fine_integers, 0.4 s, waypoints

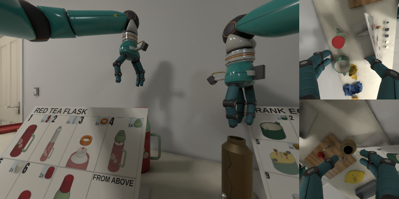R 535 56 237, 0 0 -100, 95 -31 0, 52, tips 0 -35 146, 12 34 146, -12 34 146. L 428 380 364, 0 0 -100, -100 -7 0, 92, tips 0 55 145, 12 -54 146, -12 -54 146. Base. Head 41 0. Camera 176 59 291, 75 66 0, 66 -75 0
53477,5617,23668,-25403,-18461,-46,5174,0,-3491,14568,1151,3398,14623,-1152,3388,14635,42804,38018,36397,22983,-21350,22,9171,0,5503,14527,1151,-5376,14648,-1152,-5379,14643,0,0,0,7152,15

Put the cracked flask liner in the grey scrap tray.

53338,6019,21264,-25405,-18462,-50,5108,0,-3488,14575,1151,3435,14628,-1152,3424,14640,42807,38039,36363,22950,-21388,-48,9221,0,5531,14525,1151,-5409,14645,-1152,-5412,14640,-17,-1,0,7152,1
